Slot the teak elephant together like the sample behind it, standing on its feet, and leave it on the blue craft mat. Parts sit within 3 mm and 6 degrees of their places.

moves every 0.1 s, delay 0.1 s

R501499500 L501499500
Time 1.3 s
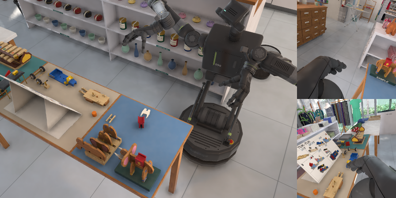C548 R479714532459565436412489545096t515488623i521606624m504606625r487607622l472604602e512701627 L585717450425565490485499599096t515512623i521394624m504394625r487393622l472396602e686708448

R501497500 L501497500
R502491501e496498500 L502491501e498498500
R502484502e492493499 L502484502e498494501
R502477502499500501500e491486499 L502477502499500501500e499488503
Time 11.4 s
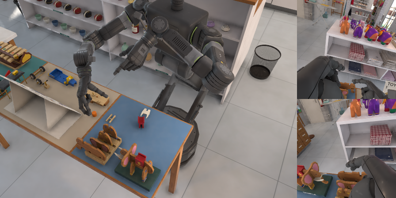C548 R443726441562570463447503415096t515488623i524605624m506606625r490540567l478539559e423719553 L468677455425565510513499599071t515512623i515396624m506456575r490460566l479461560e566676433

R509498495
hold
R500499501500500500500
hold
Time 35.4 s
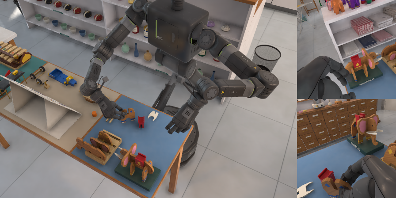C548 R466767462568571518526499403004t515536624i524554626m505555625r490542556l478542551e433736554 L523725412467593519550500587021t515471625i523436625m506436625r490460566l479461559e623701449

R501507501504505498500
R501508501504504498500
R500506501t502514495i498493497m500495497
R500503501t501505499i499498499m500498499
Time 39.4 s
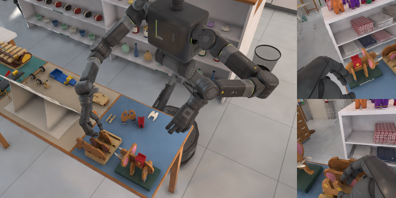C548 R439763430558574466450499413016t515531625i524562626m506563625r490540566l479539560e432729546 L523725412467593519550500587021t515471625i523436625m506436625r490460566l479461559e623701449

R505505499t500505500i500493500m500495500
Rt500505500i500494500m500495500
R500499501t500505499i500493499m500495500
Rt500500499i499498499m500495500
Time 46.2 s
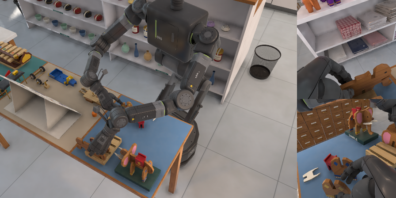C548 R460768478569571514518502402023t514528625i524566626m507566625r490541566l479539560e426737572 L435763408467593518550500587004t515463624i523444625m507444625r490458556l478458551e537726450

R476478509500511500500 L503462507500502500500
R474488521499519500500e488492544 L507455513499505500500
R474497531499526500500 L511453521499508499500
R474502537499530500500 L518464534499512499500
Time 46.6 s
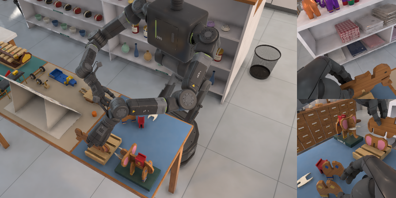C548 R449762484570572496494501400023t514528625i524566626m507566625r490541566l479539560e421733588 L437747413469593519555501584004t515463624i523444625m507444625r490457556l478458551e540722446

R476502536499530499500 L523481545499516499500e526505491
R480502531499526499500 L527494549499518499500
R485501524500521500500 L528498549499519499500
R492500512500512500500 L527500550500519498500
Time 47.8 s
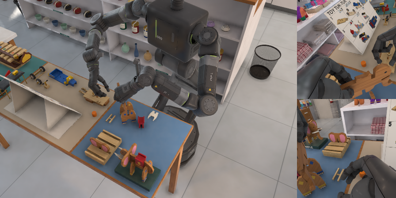C548 R439763497563571468454500411023t514528625i524566626m507566625r490541566l479539560e422728613 L468743471492595529597500526004t515463624i523444625m507444625r490457556l478458551e564731443

L506515509
L502510502
L501503500
hold
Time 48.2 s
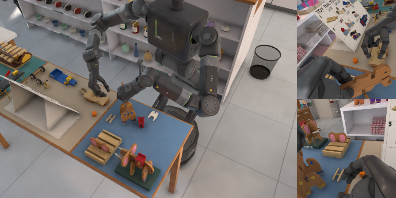C548 R439764497563571468454500411023t514528625i524566626m507566625r490541566l479539560e422728613 L469747473493596529597500523004t515463624i523444625m507444625r490457556l478458551e566733444

hold
L501502500501500502500t503478491r500499500
L502505499502500503500i498511496m499511495
L502506499502500503500t503477491
L502505500
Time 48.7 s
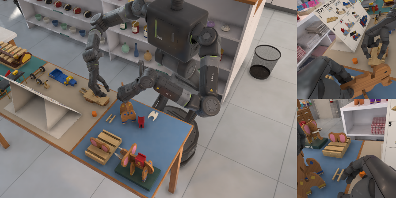C548 R439764497563571468454500411023t514528625i524566626m507566625r490541566l479539560e422728613 L469749473491595530597502523004t515463624i523444625m507444625r490457556l478458551e568734445

L501505500
L501505500
L501505499501500500500
L501505499502500501500
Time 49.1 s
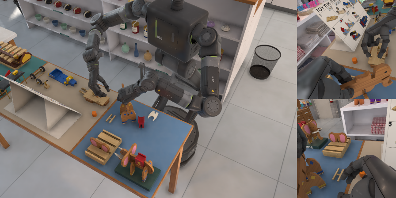C548 R439764497563571468454500411023t514528625i524566626m507566625r490541566l479539560e422728613 L469751473490595531597503523003t516462624i524444626m507444626r490457556l478458551e569735446

L501505498504500501500
L502505497505500501500
L502506497504500501500
L502508498
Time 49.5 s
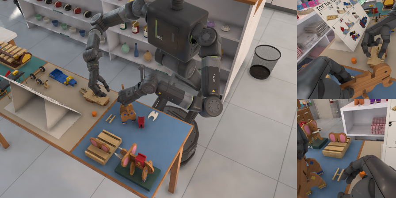C548 R439763497563571468454500411023t514528625i524566626m507566625r490541566l479539560e422728613 L469752472489593536597503523003t516462624i524444626m508444625r490457556l478458551e572736446

L502507499501500500500
hold
hold
L501502500
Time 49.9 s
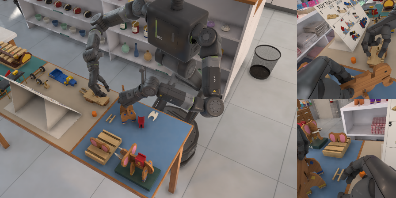C548 R439763497563571468454500411023t514528625i524566626m507566625r490541566l479539560e422728613 L470754472488592537597503523003t516462624i524444626m508444626r490457556l478458551e572737447

hold
L501503501
L501505501499501499500
L501507501
L501508500
L501508501
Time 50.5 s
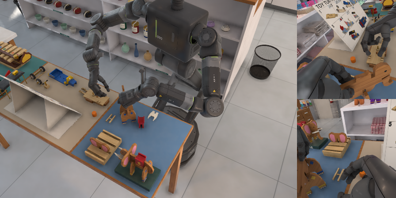C548 R439763497563571468454500411023t514528625i524566626m507566625r490541566l479539560e422728613 L470755472489592537597503522003t516462624i524444626m508444625r490457556l478458551e572737447

L501508501
L501509500
L501509500
L502509500
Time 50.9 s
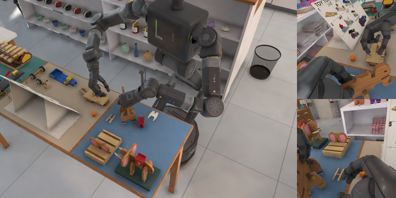C548 R439763497563571468454500411023t514528625i524566626m507566625r490541566l479539560e422728613 L469757472489592537598503522003t516462624i524444626m508444625r490457556l478458551e573738447

L502509500
L501510500
L501511500
L501509500
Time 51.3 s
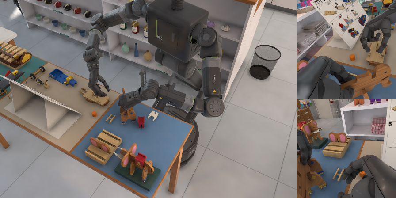C548 R439763497563571468454500411023t514528625i524566626m507566625r490541566l479539560e422728613 L470760472489592537598503522003t516462624i524444626m508444625r490457556l478458551e573739448

L501507500
hold
hold
hold
R499498487t501501500i500499500m499499500 L501504500t502476490i498512495m498512494
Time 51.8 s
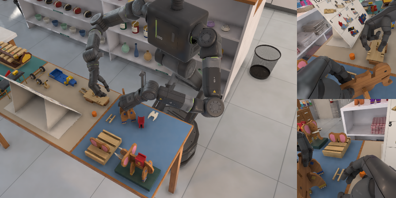C548 R439763497563571468454500411023t514528625i524566626m507566625r490541566l479539560e422728613 L470761472489592537598503522003t516462624i524444626m508444625r490457556l478458551e574739448

R498496474 L501507500
R498495460500501500500 L501508500
R497495452 L501509500t502475489
R497494447 L501508500
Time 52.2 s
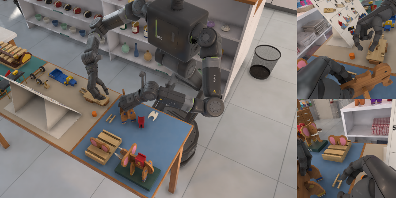C548 R438762485563571467454500411021t515528625i524565626m506565625r490541566l479539560e421733599 L470762472489592537597503522003t516462624i525444625m507444625r490457556l478458551e574740449

R496494447500501500500 L501509500
R496494447 L501508501
R496494448500502501500 L501508501
R496494448 L501506501
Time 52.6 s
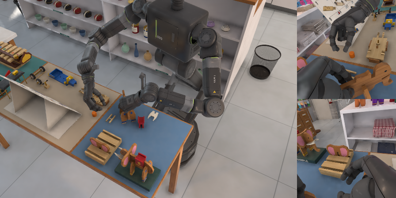C548 R437760464563570467453500412021t515528625i524565626m506565625r490541566l479539560e423734577 L469764472489592537597503522003t516462624i525444625m507444625r490457556l478458551e574740449

R496494448
R496494448499501500500
R496493447499502500500
R496494448
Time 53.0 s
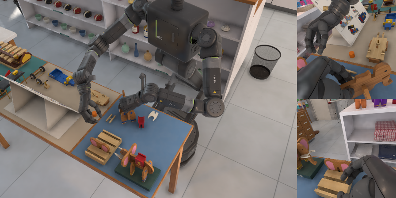C548 R435758442563570466452500412021t515528625i524565626m506565625r490541566l479539560e428731555 L469764472488592537597503522003t516462624i525444625m507445625r490457556l478458551e574740449

R496493450
R496495460500502501500
R497496472
R497498486
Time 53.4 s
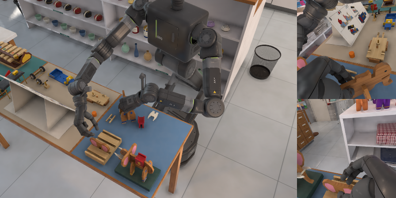C548 R434756424562571466451500413021t515528625i524565626m506565625r490541566l479539560e437723536 L470764472488592537598503522003t516462624i525444625m507444625r490457556l478458551e574740449

L501505502
hold
hold
hold
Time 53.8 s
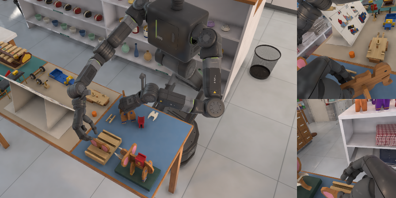C548 R433756421561571465450500413021t515528625i524565626m506565625r490541566l479539560e438722534 L469764472488592537597504522003t516462624i525444625m507444625r490457556l478458551e574740449

hold
hold
R499499502
hold
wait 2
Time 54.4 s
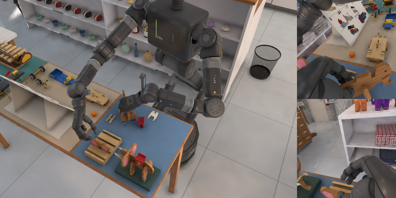C548 R433756421561571465450500413021t515528625i524565626m506565625r490541566l479539560e438722535 L469764472488592537597504522003t516462624i525444625m507444625r490457556l478458551e574740449

R500507501 L501504502t501477490m498511495
R500515502 L501502502t501479491i497511495m498510495
R501520502500500499500 Lt501480492i497510496m499509496
R502519501 Lt501481493m500508496
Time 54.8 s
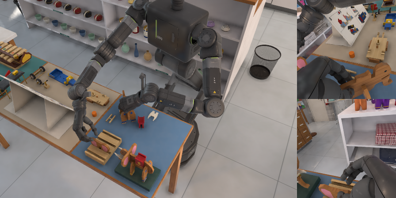C548 R433761422562571465450500413021t515528625i524565626m506565625r490541566l479539560e440724534 L469764472489592537598503522003t516463624i524444625m506444625r490457556l478458551e574740449

R505515499
R507512498t500503500i500496500m500497500 Lt501482493
R508509497t500506500i500494500m500495500 Li498509496
R507507497i500493500 Lt501483494m499508497
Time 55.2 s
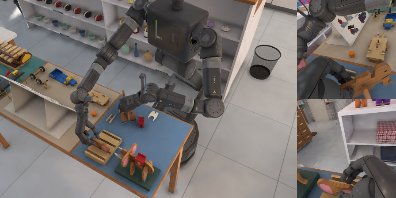C548 R435767420562570465450500413016t515531625i524562626m506562625r490541566l479539560e443725532 L470764472489592537597503522004t516463624i524444625m507444625r490457556l478458551e574740449

Rt500506500i500493500m500495500
R501500500t500505500i500493500m500495500
Rt500505500i500493500m500495500
Rt500500499i499498499m500495500
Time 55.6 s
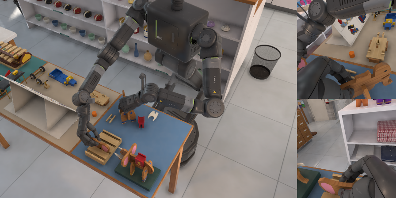C548 R436768420562570465450500413006t515535625i525556627m506557626r490541566l479539560e444725531 L470764472489592537597503522004t516463624i524444625m507444626r490457556l478458551e574740449

Rt500506498i499495498m500499499
Rt501513496i498493497m500497498r500500498l500501498
Rt502520493i498491496m500495496r500500497l501500497
Rt502520493i497490496m500493496l501500497 Li498509497
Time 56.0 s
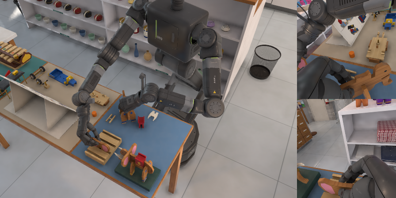C548 R436768420562570465450500413004t515536625i524555626m506556625r490541564l479539558e444725531 L470764472489592537597503522004t516463624i524444625m507444626r490457556l478458551e574740449

Ri497489496r500500497l501501497 Lt500484494
R501493501r500500497l501500498
R501483501l500500498
R500473502r500501497l500500498e486493508
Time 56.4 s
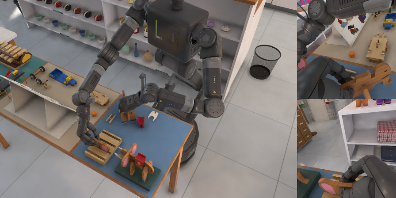C548 R436766420562570465450500413004t515536625i524555626m507556625r490540561l479539555e443725532 L470764472489592537598503522004t516463624i524444625m507444626r490457556l478458551e574740449

R500466503
R500459505r500501497l500501498
R502449505500499500500
R502443506500498500500
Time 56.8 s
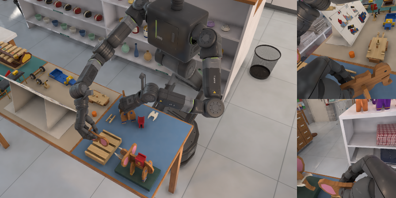C548 R436750421562571465450500413004t515536625i524555626m507556625r490542558l478540553e436720536 L469764472489592537598503522004t516463624i524444625m507444626r490457556l478458551e574740449

R503442506500497500500r500501498l500501499
R503442509500497500500
R505445514500495500500e486477506
R508453524500492499500e484484513
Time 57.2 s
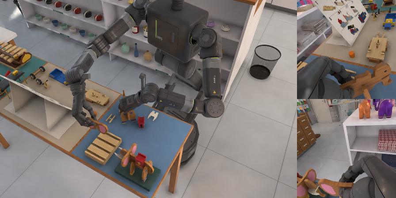C548 R438727424563571468454500411004t515536625i524555626m507556625r490542556l478541551e430712538 L470764472489592537597503522004t516463624i524444625m507444626r490457556l478458551e574740449

R514467537500487499500e482495521
R518483547500484500500e482507528
R520493551500482500500e484511531
R521498553500482499500
